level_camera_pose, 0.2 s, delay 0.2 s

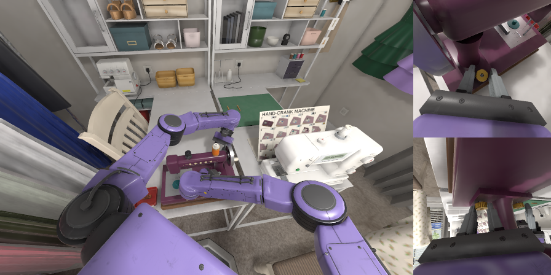R 65 594 295, 57 68 47, -64 1 77, 25. L 50 595 412, -37 71 -60, -85 0 52, 34. Base. Camera 720, 0 74 68, 100 0 0
R516649324557568547436501577025 L513649353463571440415500552034 B500500500

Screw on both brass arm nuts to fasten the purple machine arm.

R517647323492568573401500488045 L512647353530571436410499457045
